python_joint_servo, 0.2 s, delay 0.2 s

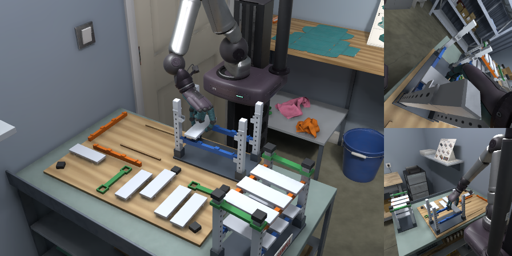R joints 39 24 36 121 37 43 -129, 409 72 140, 15 2 -99, -5 100 1, 43, tips 15 17 124, 24 75 125, 6 75 125, -10 42 56, -22 42 51. Torso joints 733. Base. Camera 1461 785 969, -68 -49 -55, -57 82 -2
arm.servo_j([0.678, 0.415, 0.632, 2.112, 0.650, 0.755, -2.257])
arm.gripper.move(0.043)
arm.move_thumb(0.015, 0.017, 0.124)
arm.move_index(0.024, 0.075, 0.125)
arm.move_middle(0.006, 0.075, 0.125)
arm.move_ring(-0.010, 0.042, 0.056)
arm.move_little(-0.022, 0.042, 0.051)
torso.move(0.733)
base.move(0.000, 0.000, 0.000)

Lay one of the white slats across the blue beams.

arm.servo_j([0.678, 0.473, 0.631, 2.123, 0.655, 0.698, -2.300])
arm.gripper.move(0.028)
arm.move_thumb(0.016, 0.031, 0.122)
arm.move_index(0.023, 0.068, 0.124)
arm.move_middle(0.006, 0.068, 0.124)
arm.move_ring(-0.011, 0.042, 0.057)
arm.move_little(-0.021, 0.042, 0.051)
